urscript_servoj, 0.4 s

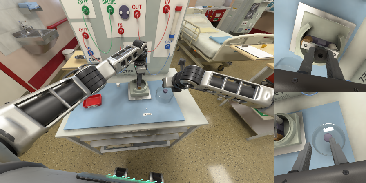R joints 66 43 -78 114 -140 73 62, 507 -123 168, 60 12 -79, 20 -98 0, 38. L joints 70 -3 -53 39 -132 95 141, 581 46 131, 0 0 -100, 95 31 0, 25. Torso joints 463. Base. Head 6 48. Camera 118 9 534, 66 7 -75, 11 -99 0
servoj([1.1502, 0.7512, -1.3615, 1.9982, -2.4505, 1.2788, 1.0763]) # right
rq_move(166) # right
servoj([1.2193, -0.0518, -0.9317, 0.6797, -2.2995, 1.6655, 2.4633]) # left
rq_move(196) # left
set_torso([0.463])
set_base([0.000, 0.000, 0.0000])
set_head([0.1073, 0.8452])

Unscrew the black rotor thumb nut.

servoj([1.2078, -0.0556, -0.8992, 0.6881, -2.3339, 1.6751, 2.8514]) # left
rq_move(255) # left
set_base([0.000, 0.000, 0.0002])
